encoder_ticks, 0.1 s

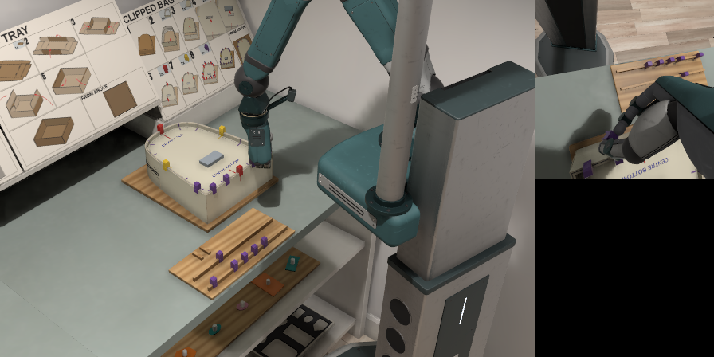R joints -36 27 130 27 -105, 356 168 940, 42 -41 -81, -65 48 -59, 7, tips 21 18 125, 20 39 112, 6 40 64. Torso joints 717. Base. Camera -830 993 1979, 65 -46 -60, -57 -82 1
1641,2355,3528,2351,854,7,21,18,125,20,39,112,6,40,64,717,0,0,2048

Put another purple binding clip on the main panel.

1722,2417,3423,2380,973,0,22,22,124,20,36,111,6,40,64,717,0,0,2048
